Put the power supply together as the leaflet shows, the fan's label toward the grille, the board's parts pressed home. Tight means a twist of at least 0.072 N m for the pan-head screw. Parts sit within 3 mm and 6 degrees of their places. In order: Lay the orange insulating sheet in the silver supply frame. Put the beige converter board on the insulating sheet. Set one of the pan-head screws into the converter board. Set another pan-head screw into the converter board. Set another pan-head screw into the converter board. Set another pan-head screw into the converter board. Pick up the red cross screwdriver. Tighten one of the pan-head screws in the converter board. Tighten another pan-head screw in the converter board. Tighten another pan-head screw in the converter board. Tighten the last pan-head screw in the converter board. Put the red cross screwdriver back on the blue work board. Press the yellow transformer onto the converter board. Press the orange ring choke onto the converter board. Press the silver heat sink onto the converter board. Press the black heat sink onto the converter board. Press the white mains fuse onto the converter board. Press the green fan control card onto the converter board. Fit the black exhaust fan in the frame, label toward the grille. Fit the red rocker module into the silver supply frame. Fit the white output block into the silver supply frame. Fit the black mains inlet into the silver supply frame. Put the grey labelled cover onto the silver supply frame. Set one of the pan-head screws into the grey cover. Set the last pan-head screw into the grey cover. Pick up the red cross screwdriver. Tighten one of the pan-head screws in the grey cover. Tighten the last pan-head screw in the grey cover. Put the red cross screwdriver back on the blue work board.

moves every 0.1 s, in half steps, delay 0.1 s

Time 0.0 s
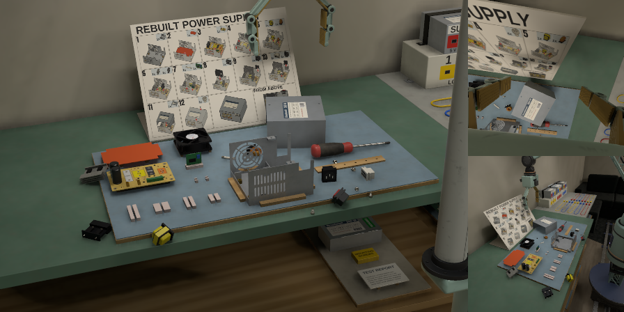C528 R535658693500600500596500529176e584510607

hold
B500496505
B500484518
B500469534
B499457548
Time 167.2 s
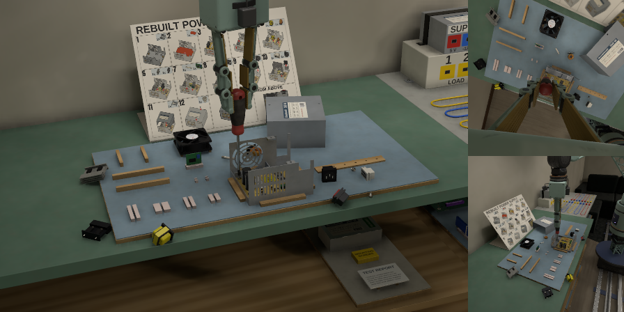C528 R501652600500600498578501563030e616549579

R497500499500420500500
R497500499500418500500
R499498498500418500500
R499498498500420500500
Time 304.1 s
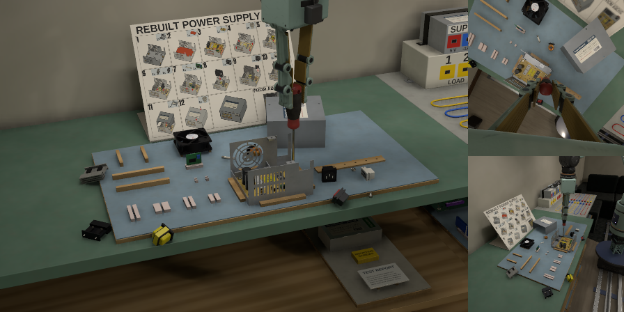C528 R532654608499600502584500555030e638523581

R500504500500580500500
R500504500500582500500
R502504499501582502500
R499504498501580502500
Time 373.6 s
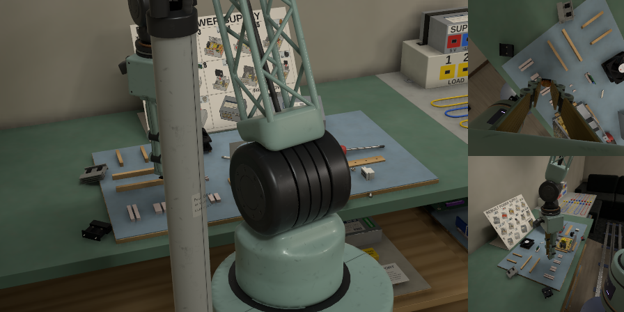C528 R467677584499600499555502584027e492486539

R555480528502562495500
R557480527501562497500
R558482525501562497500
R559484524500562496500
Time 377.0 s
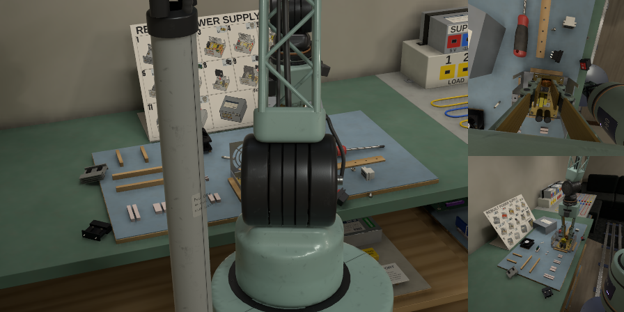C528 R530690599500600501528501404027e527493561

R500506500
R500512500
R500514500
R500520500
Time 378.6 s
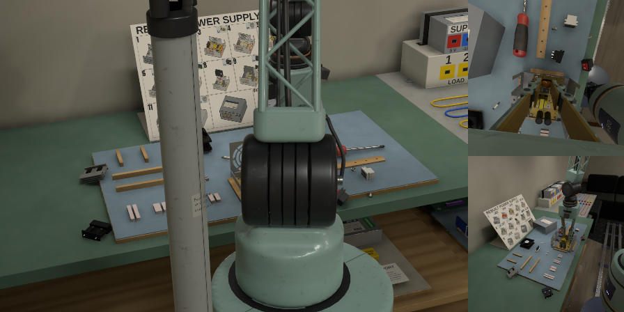C528 R530692599500600501528501404028e527494563

hold
hold
hold
hold
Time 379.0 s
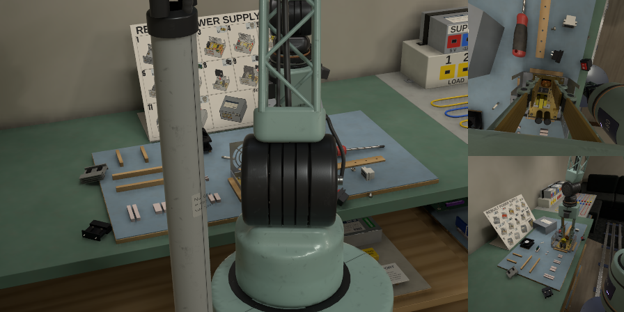C528 R530692599500600501528500404037e527494563

R500494500
R500484500
R499464498
R500454500500500500463
R503466501
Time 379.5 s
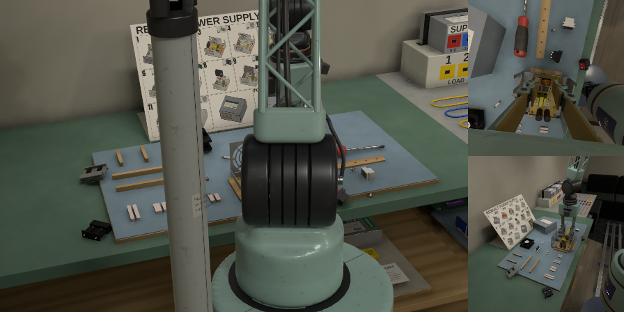C528 R530686599500600501528501404037e526490555

R504490502
R504510502
R504518500498500501500
R503520501
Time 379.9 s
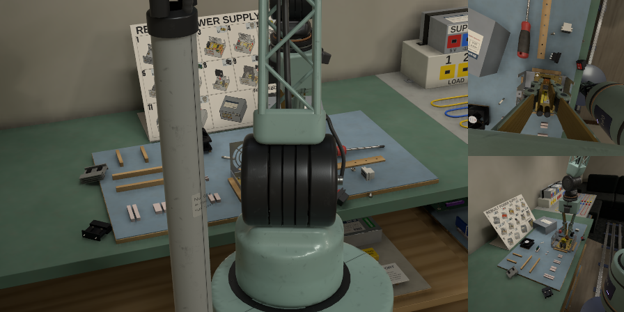C528 R531684599500600501528500404000e527491556

R500518500
R500512500
R500512500
hold
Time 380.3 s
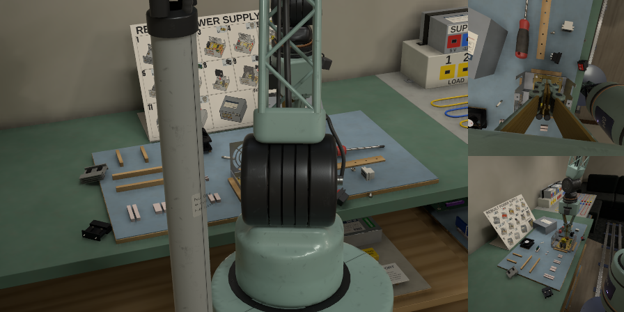C528 R531687599500600500528500404000e527492558

hold
R500518500
R500524500
R500526500
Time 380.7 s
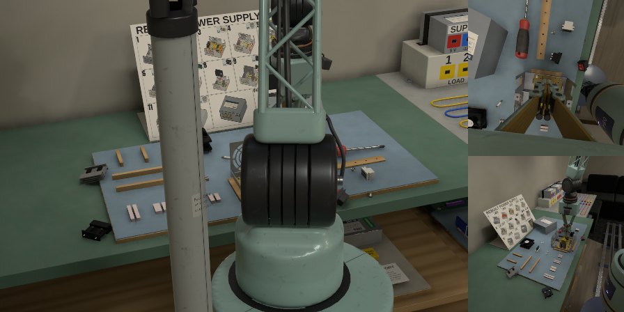C528 R531687600500600500528500404000e527492558

hold
hold
R500518500
R500512500
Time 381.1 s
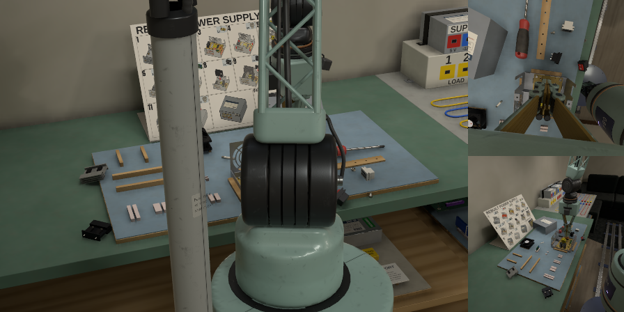C528 R531687599500600500528500404000e527492558

R500500500
R496486500499498498500
R472472500500490491500
R448466497499480487500
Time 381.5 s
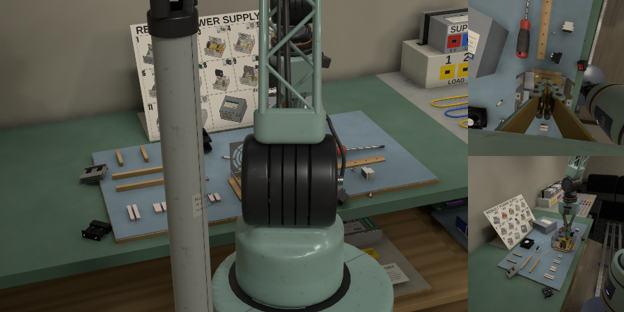C528 R529684599502600500531499405000e524490555

R437470499500476484500
R461484499500484491500
hold
hold
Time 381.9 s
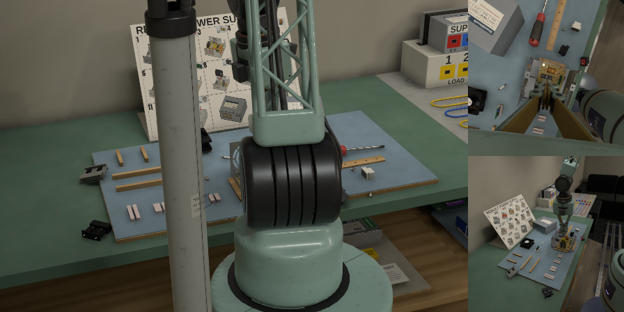C528 R520680599511599501542496409000e515488550

R502502499
R500500500500500500500
R488498500501496497500
R471496498502492495500
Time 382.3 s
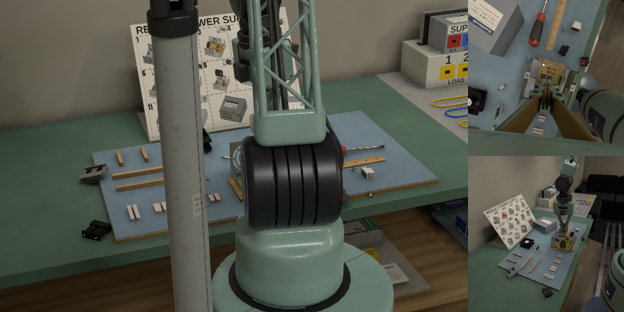C528 R519680599511599501543496410000e515488550

R462496498501490493500
R461496499501490493500
R462496498500490496500
R461496497500488496500
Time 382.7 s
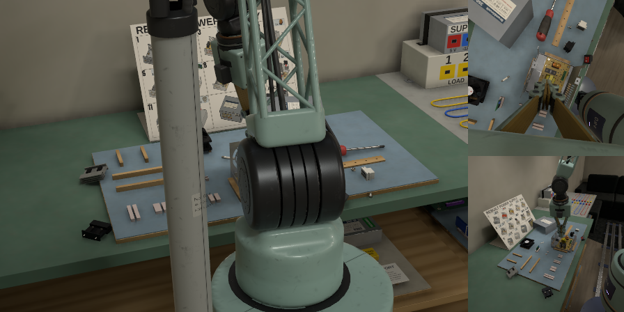C528 R511679599516599502550494413000e507488548

R450496496501486493500
R434498496501482490500
R425498497503480489500
R422498496503480489517
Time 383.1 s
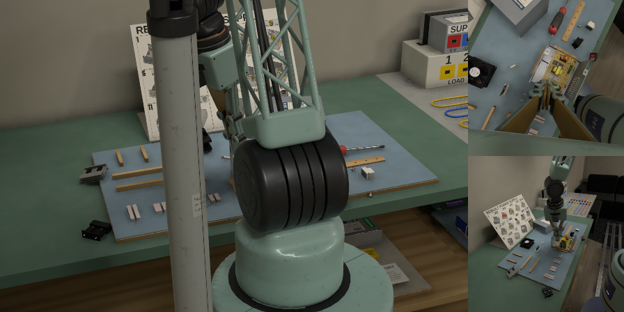C528 R497678598524597507560491420000e496489546

R419500495501480490500
R418502498502480492500
R417504499504478491540
R413502497506478490535
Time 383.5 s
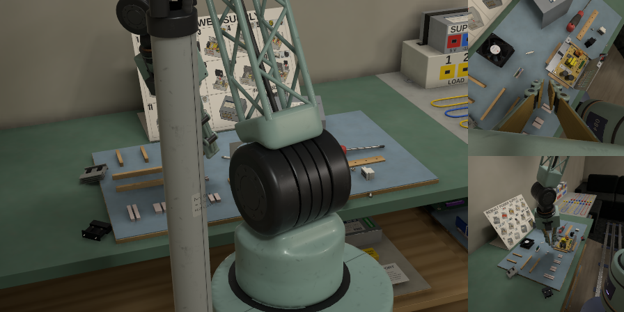C528 R479678597531594514571487430028e481491544

R409504499506478490536
R406506501506476490500
R401508499507474489500
R394510500509472488506
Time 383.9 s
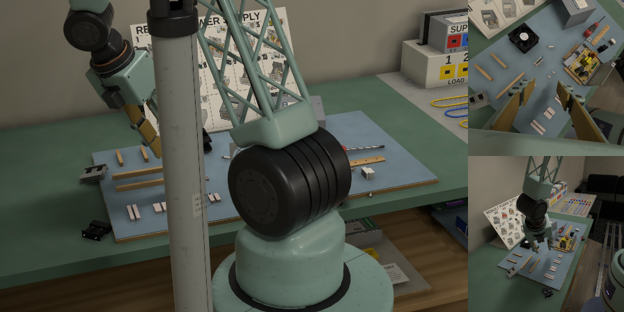C528 R458679597537589525580482443063e463496541

R389512503511470487500
R385514508512470489500
R381520510515468489500
R384526515516464488500
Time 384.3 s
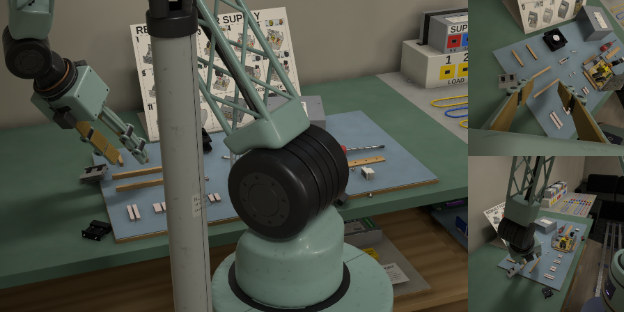C528 R433682598540582542589477461069e441505536

R391534523519462489500
R412536527520464491500
R444534527515472494500
R475524521511480499500
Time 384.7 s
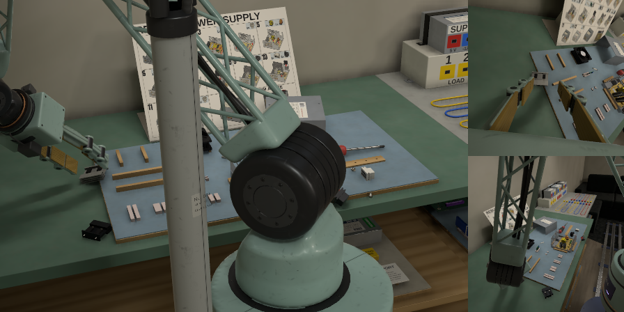C528 R414689602535572560594472480069e422518534

R493512511
hold
hold
hold
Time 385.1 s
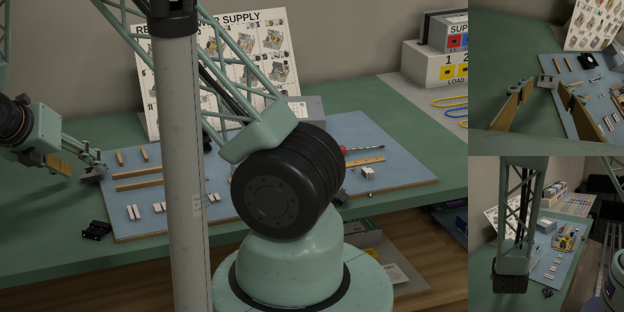C528 R413691604532571563595473483069e420519534

hold
R501500502
R502500503
hold
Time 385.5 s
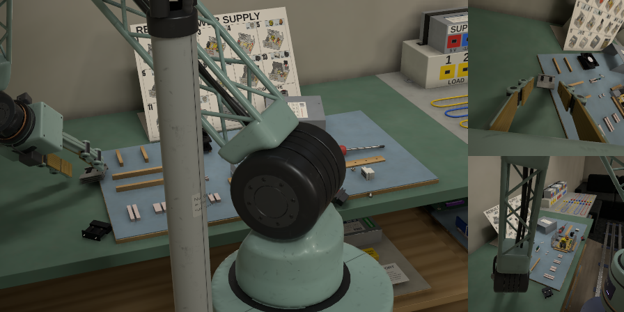C528 R413691604531571563595473483069e421519534

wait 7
R499500498
hold
hold
hold
R501500502496502500500
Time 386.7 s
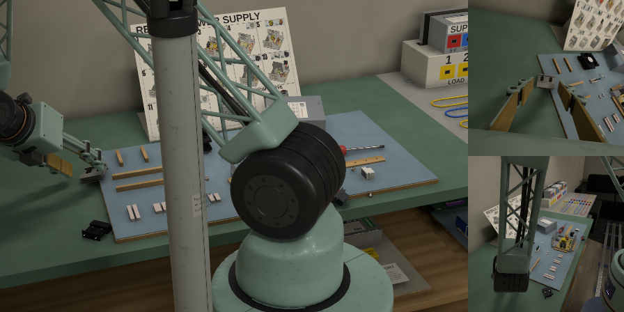C528 R413691604531571563595473483069e421519534

R501500502489502501500
R502502503481506504500
R503506505477506504500
R506518515481504504500
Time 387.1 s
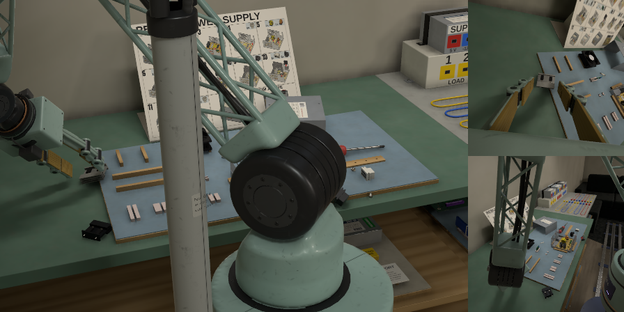C528 R413691604532577555595473483069e426516538

R511526519490502503500
R511522515497502502500
R506512506498500501500
hold
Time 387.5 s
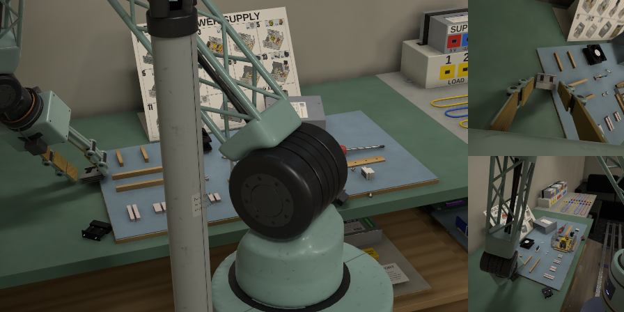C528 R415695608532581549595473483069e427518543

hold
hold
R500500500500500500478
hold
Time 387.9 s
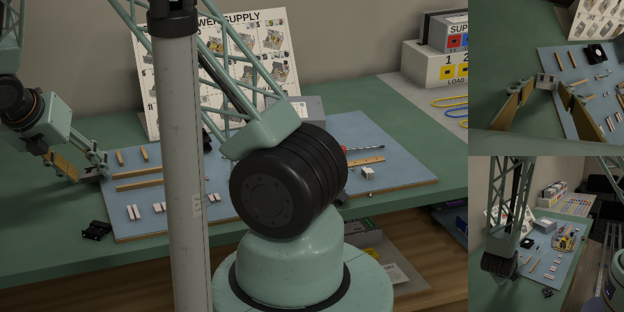C528 R415696608532581549595473484069e427518543

hold
hold
hold
hold
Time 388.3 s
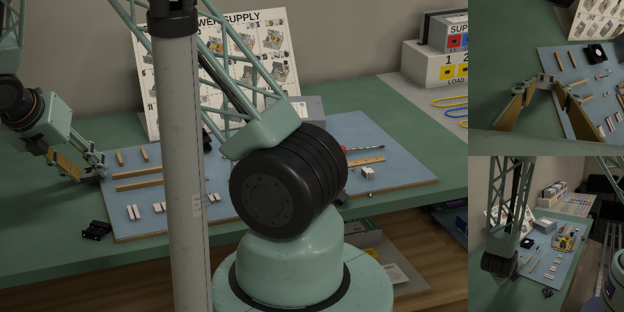C528 R415696608532581549595473484054e427518543

hold
R500500500500500500490
hold
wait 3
R500496500
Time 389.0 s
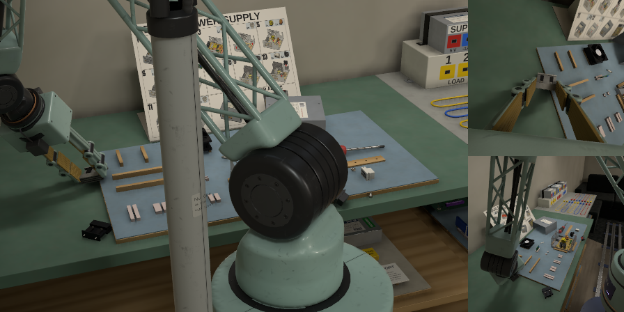C528 R415696608532581549595473484054e427518543

R500488500498498501500
R507474496492490502500
R515464494484482504500
R524464489475476505500
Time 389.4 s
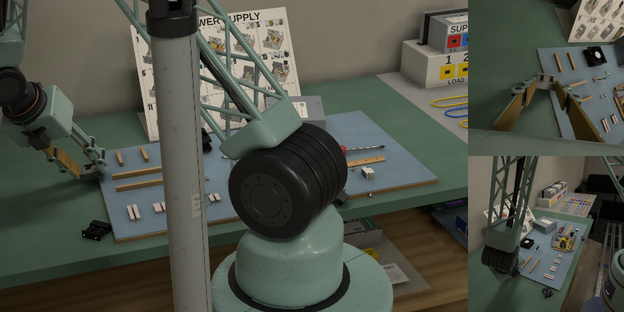C528 R416691607527584547596473492054e434512541

R530474488470474503500
R532480487470472503500
R532484487473474501500
R532486487474476499500
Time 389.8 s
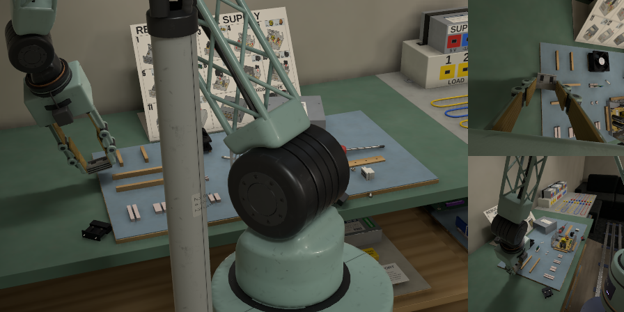C528 R423686604517593533595476518054e450502542

R530488488476478498500
R532488487476478495500
R533488486476476495500
R533490486475476493500
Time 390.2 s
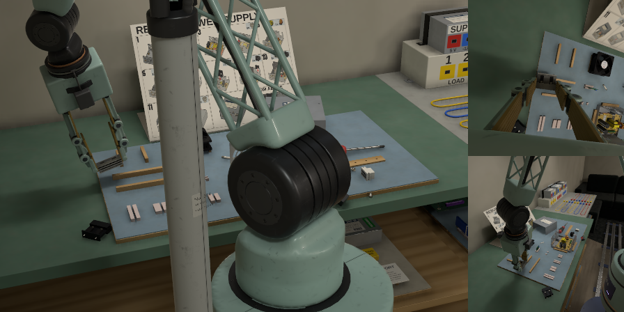C528 R430683601515597520590478539054e460498544

R535490485474476492500
R540490482472472488500
R550488479469466486500
R557488475466462480500
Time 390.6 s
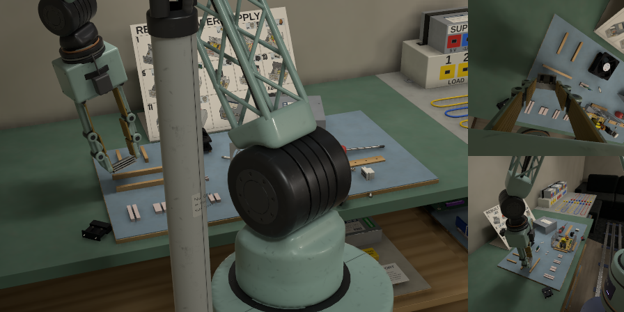C528 R439681597520598504577482562054e465498547

R563488473466460476500
R565490472467458470500
R565494472470456467500
R565498472474456462500
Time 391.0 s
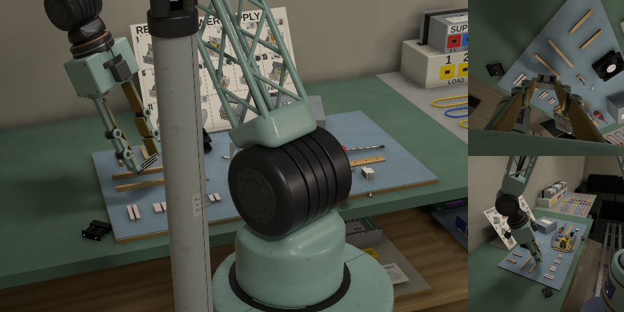C528 R453678591538592490550489586054e462501552

R566498474477456460500
R564502475481456458500
R562506476482456457500
R561510477486454455500
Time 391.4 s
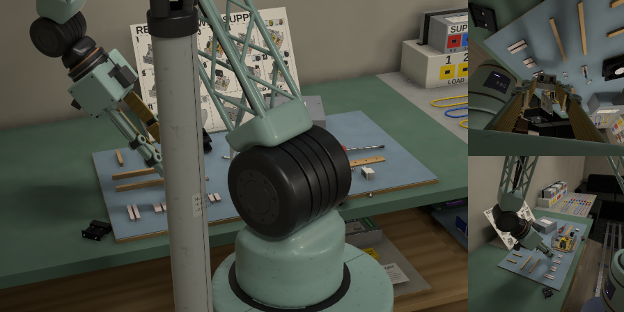C528 R467679585564576494517494598054e450508554

R557516479492454454500
R551524480496456456500
R546532483499458457500
R534532487501464465500
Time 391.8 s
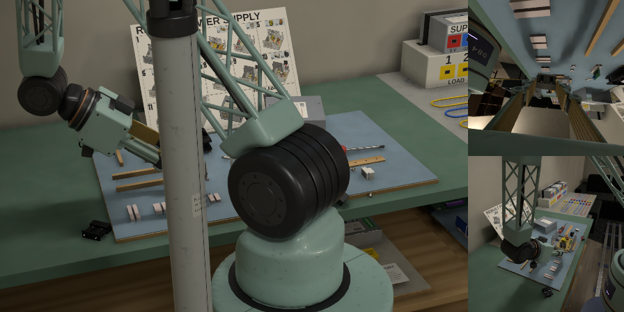C528 R478684581584552515483499599054e427524554

R518526492502474476500
R508516498500486488500
R503508501
hold
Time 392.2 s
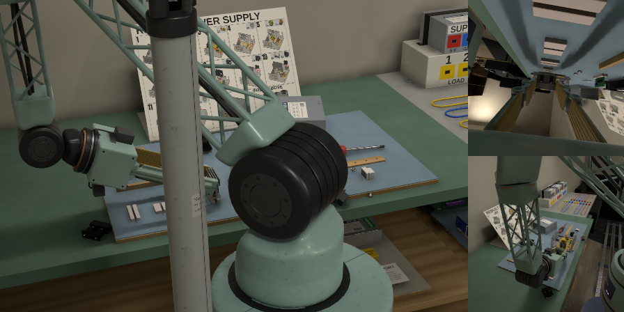C528 R481688580587542526471501596054e415535553

R500500500501500502500
hold
hold
hold
